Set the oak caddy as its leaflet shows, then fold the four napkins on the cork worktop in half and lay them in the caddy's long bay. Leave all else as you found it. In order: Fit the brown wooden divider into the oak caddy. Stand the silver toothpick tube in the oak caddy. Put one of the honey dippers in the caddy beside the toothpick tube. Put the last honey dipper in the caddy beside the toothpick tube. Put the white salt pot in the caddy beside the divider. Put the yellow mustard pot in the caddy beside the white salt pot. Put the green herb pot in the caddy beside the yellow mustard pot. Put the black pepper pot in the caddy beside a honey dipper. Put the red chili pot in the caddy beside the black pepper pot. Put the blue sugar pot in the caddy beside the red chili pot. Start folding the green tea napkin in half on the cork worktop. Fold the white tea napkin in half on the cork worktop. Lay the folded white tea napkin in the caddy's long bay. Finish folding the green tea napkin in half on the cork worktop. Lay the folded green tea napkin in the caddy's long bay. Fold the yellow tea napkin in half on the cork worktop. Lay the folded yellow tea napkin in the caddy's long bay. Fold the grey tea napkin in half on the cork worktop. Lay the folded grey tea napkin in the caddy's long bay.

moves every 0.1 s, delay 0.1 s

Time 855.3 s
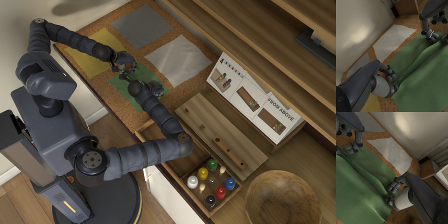C560 R482828460500600500564500577016t515531624i523562625m506562625r490540566l478540559e513778374 L452828497500600501413501450016t515469624i524438625m506437625r490460565l478461559e356777518

R500498500 L501498500t500502500m500498500
R500495500t500495500i500505500m500505500l501500500 L501496501t500505500i500495500m500496500
R500493500t500498500i500502500m500502500 L501493501t500502500i500498500m500498500
R501490501t500494500i500506500m500506500 L501490501t500506500i500494500m500494500
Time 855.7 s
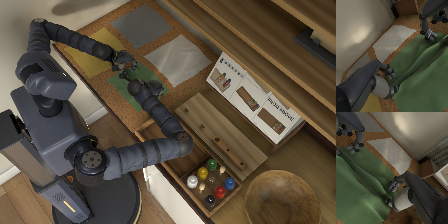C560 R482827460500600500564500577024t515527624i523566625m506567625r490540566l479539559e513777374 L452827497500600501413501450024t515472624i524434625m507434625r490460566l479461559e356776518

R501488501t500498500i500502500m500502500 L501488500t500502500i500499500m500498500
R504488503t500494500i500506500m500506500 L503488503t500507500i500494500m500494500
R508489506t500498500i500502500m500502500 L507489506499500501500t500502500i500498500m500499500
R515492512499500501500t500495500i500505500m500504500 L515492512t500505500i500495500m500495500e513498503
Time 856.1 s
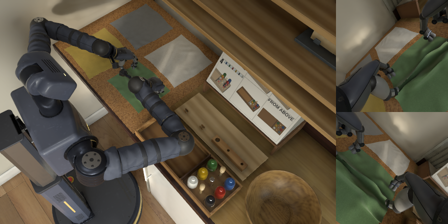C560 R484822461500600500564500577034t515523624i523571625m506572625r490540566l479539559e514775375 L453822498500600501413501450033t515477624i524429625m507429625r490460566l479461559e356775518

R521495518t500498500i500502500m500502500 L523495518t500502500i500499500m500498500
R528497523t500497500i500503500m500503500 L529497523500500501500t500503500i500497500m500497500
R532499526500500501500e496499510 L532498526
R533499527499500501500m500501500e495500511 L534499527499500501500
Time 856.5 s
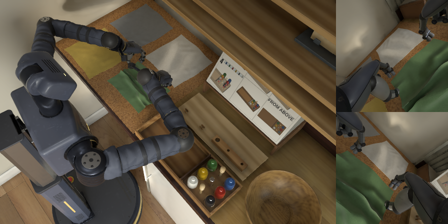C560 R495820471499600499564502577041t515519624i524575625m506575625r490540566l479539559e513772378 L465820508498600500413498450040t515481624i524425625m507425625r490460566l479461559e367777520

R534499527t500499500m500501500 L534500527t500501500i500499500m500499500
R534499527500500500500 L534499528
R534500527t500499500i500501500 L533499528500499500500t500501500i500499500m500499500
R533499527500500500500 L533499528500499501500
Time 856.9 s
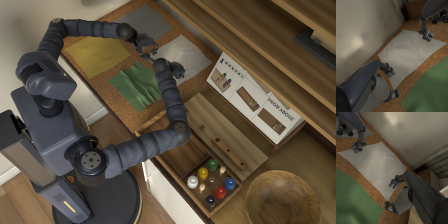C560 R510820483498600497564504577042t514518624i524576625m506576625r490540566l479539559e509771385 L479820520497600498414496450042t515482624i524424625m507424625r490460566l479461559e380779520

R533499527499500501500 L533500527500500501500
R530501525 L531501525
R526503522 L526503521500500500500e526497496
R519506516 L519506516
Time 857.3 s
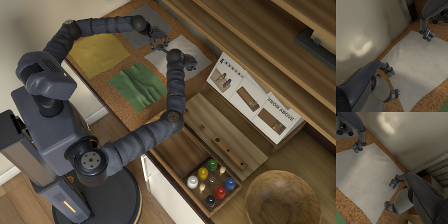C560 R521820493496600496564506577043t514518624i524576625m506576625r490540566l479539559e504770393 L491820530495600497414495450043t514482624i524424625m507424625r490460566l479461559e390779518

R512509510 L513509510
R507511506 L508511506
R505511504 L505510504
R503509502 L503508502
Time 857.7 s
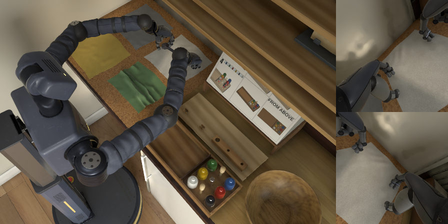C560 R527824497496600496564505577043t514518624i524576625m506576625r490540566l479539559e499771400 L496824534495600497414495450043t514482624i524424625m507424625r490460566l479461559e397780517

R501506501 L502506501
hold
R501500500
hold
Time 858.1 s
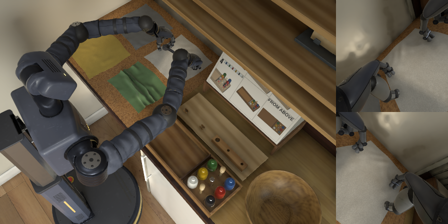C560 R527826497497600496564505577043t514518624i524576625m506576625r490540566l479539559e497772401 L497826535496600497414495450043t514482624i524424625m507424625r490460566l479461559e398781516

R500500500
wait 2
L500501500
R500502500 L500502500
R500503500 L500503500
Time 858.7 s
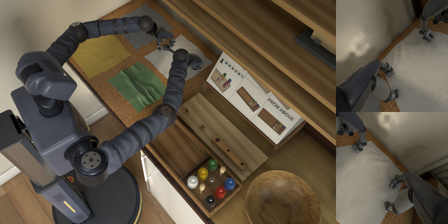C560 R527826497497600496564505577043t514518624i524576625m506576625r490540566l479539559e497772401 L497827535496600497414495450043t514482624i524424625m507424625r490460566l479461559e398781516

R500503500 L500503500
R501503500 L501503500
L501502500
R500501500
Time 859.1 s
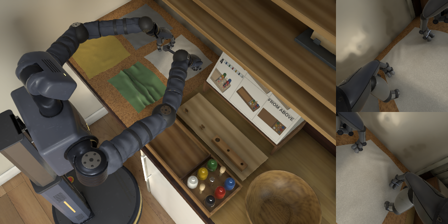C560 R528828497497600496564505577043t514518624i524576625m506576625r490540566l479539559e497773402 L497828535496600497414495450043t514482624i524424625m507424625r490460566l479461559e398781516

L500501500
R500501500
hold
hold
Lm499499500
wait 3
R499501500 L499501500i500500501m500499501
R498501499 L498501499
R497501498 L497501498
